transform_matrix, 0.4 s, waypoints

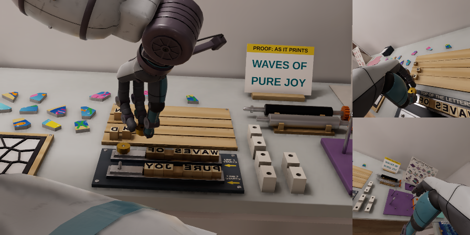R 774 -386 313, 0 0 -100, 100 0 0, 119, tips 21 -14 152, 30 130 154, 6 130 155. L 760 73 82, 3 -1 -100, -49 -87 -1, 17, tips 22 -38 154, 34 -74 155, 9 -76 155. Camera 26 -273 502, 84 32 -45, 37 -93 5
right matrix: 0.000 1.000 0.000 0.774 1.000 0.000 0.000 -0.386 0.000 0.000 -1.000 0.313; gripper: 0.119; thumb: 0.021 -0.014 0.152; index: 0.030 0.130 0.154; middle: 0.006 0.130 0.155
left matrix: 0.869 -0.493 0.027 0.760 -0.493 -0.870 -0.009 0.073 0.028 -0.005 -1.000 0.082; gripper: 0.017; thumb: 0.022 -0.038 0.154; index: 0.034 -0.074 0.155; middle: 0.009 -0.076 0.155

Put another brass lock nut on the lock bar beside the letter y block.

right matrix: 0.000 1.000 0.001 0.774 1.000 0.000 0.000 -0.386 0.000 0.001 -1.000 0.313
left matrix: 0.972 -0.236 -0.001 0.689 -0.236 -0.972 0.002 0.080 -0.001 -0.002 -1.000 0.069; gripper: 0.002; thumb: 0.022 -0.052 0.151; index: 0.033 -0.070 0.153; middle: 0.008 -0.069 0.153
